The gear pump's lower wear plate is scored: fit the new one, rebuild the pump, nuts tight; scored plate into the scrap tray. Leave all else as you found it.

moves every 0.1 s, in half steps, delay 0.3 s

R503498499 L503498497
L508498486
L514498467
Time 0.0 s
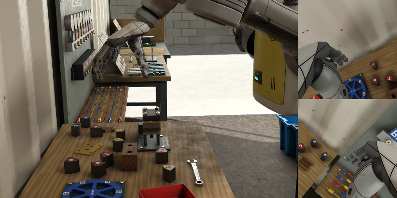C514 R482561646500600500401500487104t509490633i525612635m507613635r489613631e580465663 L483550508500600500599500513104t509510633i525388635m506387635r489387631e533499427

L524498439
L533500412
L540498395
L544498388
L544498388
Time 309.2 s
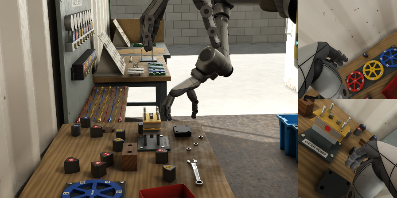C514 R530609597500600500400500498073t511506634i525595635m507596635r488596631e578501661 L515520429500600500600500500104t509510633i525388635m506387635r489387631e602472366

hold
R500512496
R499528493
R499536493
R501532498
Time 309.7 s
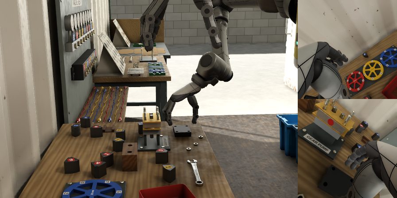C514 R531612597500600500400500498073t511506634i525595635m507596635r488596631e576505660 L515520429500600500600500500104t509510633i525388635m506387635r489387631e602472366

R502518501
hold
hold
hold
Rt500503500i500498500m500498500r500498500
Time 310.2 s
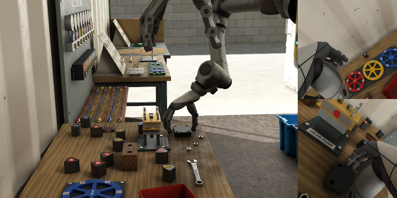C514 R530619596500600500400500498073t511506634i525595635m507596635r488596631e574510659 L515520429500600500600500500104t509510633i525388635m506387635r489387631e602472366

Rt501506500i500495500m500495500r500495500
hold
Rt501505500i500495500m500495500r500495500
Rt501505500i500495500m500495500r500495500
Ri500495500m500495500r500495500
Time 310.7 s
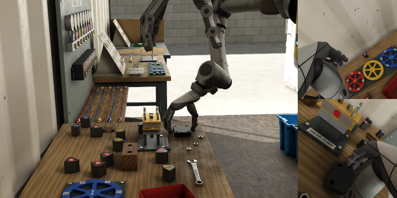C514 R530619596500600500400500498064t512511634i524591635m507592635r488592631e574510659 L515520429500600500600500500104t509510633i525388635m506387635r489387631e602472366

Rt500499500i500495500m500495500r500495500
Ri501500500m500495500r500495500
Rt500506500i500497500m500499500r500498500
Rt502521498i499491499m500497499r500498500
Rt503533494i499484497m500494498r500497499
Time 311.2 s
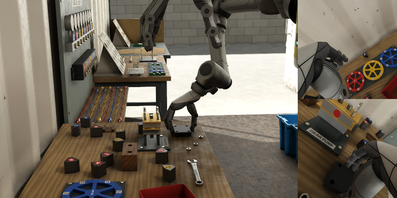C514 R530619596500600500400500498057t512512634i525586635m507585635r488585631e574510659 L515520429500600500600500500104t509510633i525388635m506387635r489387631e602472366

Rt503535493i499482497m500491498r500495499
R500496500t503535492i499480496m500489498
R501484498t503534492
R503466499t503534492e507476505
R502434501t503534492e515450511
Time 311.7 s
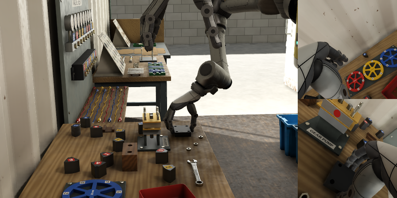C514 R530619596500600500400500498053t513515634i525585635m507585635r488585631e574510659 L515520429500600500600500500104t509510633i525388635m506387635r489387631e602472366

R502404501t503534492e527428514
R500384496t503535491e536420513
R494382489t503535491e534426508
R470394468t503534492e501442494
R446416449t503534492e456458475
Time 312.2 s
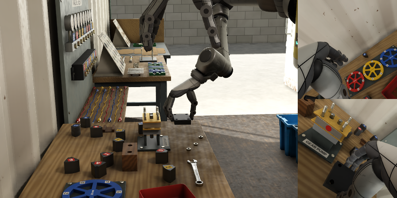C514 R530605596500600500400500499053t513515634i525584635m507585635r488585631e577501661 L515520429500600500600500500104t509510633i525388635m506387635r489387631e602472366

R426448429500500500500t503534491e415478455
R416476421t503534491e396494442
R417492419t503534491e393504430
R424494424t503534492
R445500441t503534492
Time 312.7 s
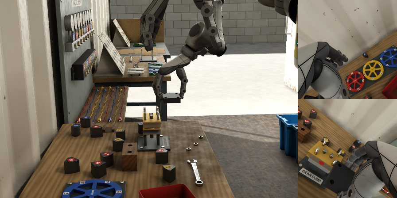C514 R515585582501600500400501499053t513516634i525584635m507585635r488585631e567488654 L515520429500600500600500500104t509510633i525388635m506387635r489387631e601472366

R467506464t503534492
R487504486t503534492
Rt503534492
Rt503534492
Rt503534492
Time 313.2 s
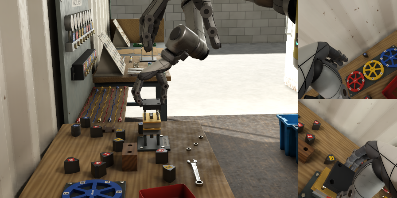C514 R502586569500600500400500499053t513515634i525584635m507585635r488585631e551490643 L515520429500600500600500500104t509510633i525388635m506387635r489387631e602471366

R502498501t503534492
R502500501t503534492
R502502501500502500500t503534492
R504502502t503534492
R504502502501500498500t503534492r501495499
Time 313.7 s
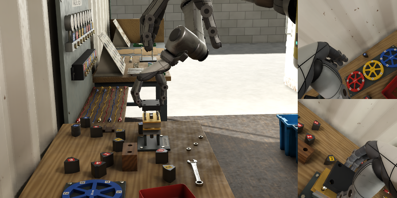C514 R502587569500600500400500499053t513515634i525584635m507585635r488585631e551491643 L515520429500600500600500500104t509510633i525388635m506387635r489387631e602472366

R502502501t503534492
R502502501t503534492
R502502501t503534492
R502504501t503534492
R504504502t503534492
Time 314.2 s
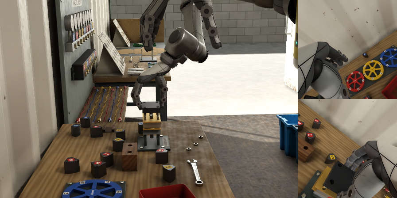C514 R502588569501600500400501499053t513515634i525584635m507585635r489585631e551491642 L515520429500600500600500500104t509510633i525388635m506387635r489387631e602472366

R504504502t503534492
R502504501t503534492
R502506501t503534492
R502506501t503534492e494504493
R502506501t503534492e492500492
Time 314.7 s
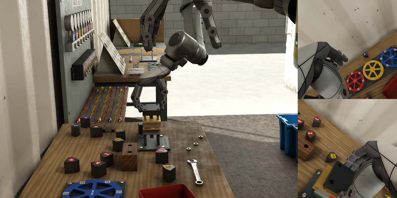C514 R502591569501600500400501499053t513515634i525584635m507585635r489585631e550493642 L515520429500600500600500500104t509510633i525388635m506387635r489387631e602472366

R502504501t503534492
R504504502t503534492
R504506502t503534492
R502506501t503534492
Rt503534492
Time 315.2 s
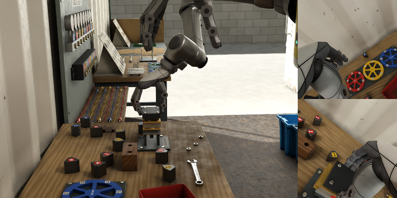C514 R502593569501600500400501499053t513515634i525584635m507585635r489585631e549495642 L515520429500600500600500500104t509510633i525388635m506387635r489387631e602471366

Rt503534492
Rt503534492
Rt503534492
R504500502t502526495i499486498m499492498r500497500
Rt501509499i499495499m500497499r500499500
Rt500499500i500501500m500501500r500501500
hold
Rm500501500r500501500
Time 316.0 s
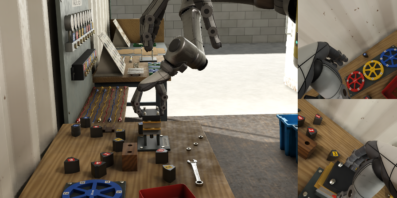C514 R502595569501600500400501499053t513515634i525585635m507585635r489585631e549496642 L515520429500600500600500500104t509510633i525388635m506387635r489387631e602471366

Rt500499500i500501500m500501500r500501500
R502498501t500498500i500503500m500503500r500503500
Rt499494500i500507500m500506500r500506500
Rt499493500i500509500m500508500r500509500
hold
Rt500498500i499502500r500503500
Rm499500500
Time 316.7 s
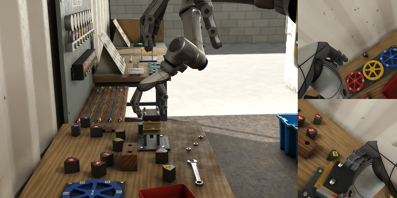C514 R502595569501600500400501499066t512509634i525591635m507591635r489591631e549496641 L515520429500600500600500500104t509510633i525388635m506387635r489387631e602471366

R502496501
R502478501
R504460502t500501500
R504452502
R502456501
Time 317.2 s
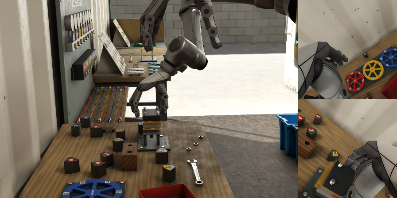C514 R502593569501600500400501499073t511506634i525595635m506595635r489596631e549495642 L515520429500600500600500500104t509510633i525388635m506387635r489387631e602471366

R502472501
R502488501
hold
hold
hold
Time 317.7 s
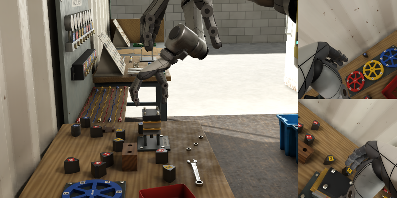C514 R502585569501600500400501499072t511507634i525595635m506595635r489596631e552489643 L515520429500600500600500500104t509510633i525388635m506387635r489387631e602471366

Rt499498500i499502500m500494499r500498500
Rt499493501i497508501m499476490r499482496
Rt498488500i494510501m499461470r499460480
Rt498487499i493513499m500461456r500453455
Rt499490499m502478459r500470450
Rm502493476r500489464
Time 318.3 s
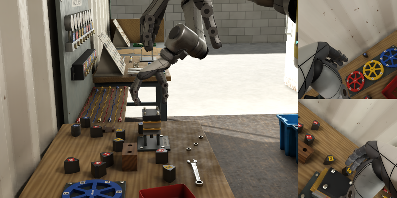C514 R502585569501600500400501499072t511504634i523599636m506585633r489590631e552489643 L515520429500600500600500500104t509510633i525388635m506387635r489387631e602471366

Rm500499491r501498488
Rm500500497r501499494
R502498501500498500500t501504501i500499500
R508498501499488502500t501507501i500496501e506494502
R515498504499476502500t502510501i500493500
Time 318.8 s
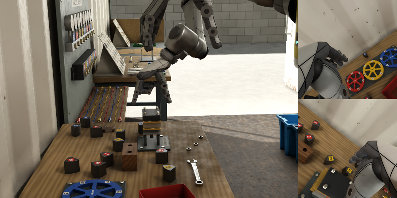C514 R502585569501600500400501499073t509490633i516610635m507547582r489543575e552489643 L515520429500600500600500500104t509510633i525388635m506387635r489387631e602471366

R521498507500468500500t502510500i500493499
R523500508500462500500t502510500
R529500508500452500500t502509497i500494499
R533502510498444499500t502510494i499492496
R537502511498438499500t502510491i499490493e536480522
